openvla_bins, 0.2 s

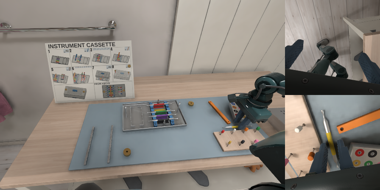R 412 120 562, 0 76 65, -6 -65 76, 21. L -487 244 218, -1 76 65, 30 -62 73, 110. Base. Camera 1310, 0 -76 -65

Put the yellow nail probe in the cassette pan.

128 129 128 128 128 128 39 128 128 128 128 128 128 255 128 128 128
